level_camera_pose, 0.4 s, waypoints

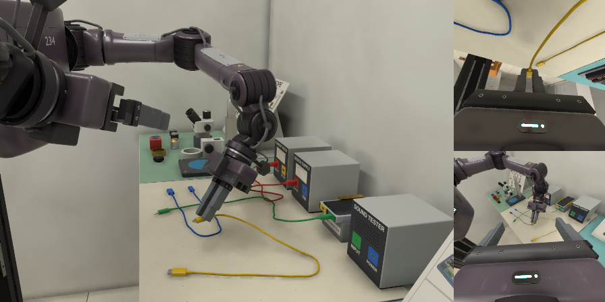R -133 96 463, 33 34 88, 93 7 -37, 110. L -42 347 699, -50 79 -35, 58 0 -82, 12. Base. Camera 433, 0 30 96, 100 0 0
R467524366533534588593507463110 L490587425450579465558500418012 B500500500

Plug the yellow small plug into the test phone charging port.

L496583429471579446588499452000
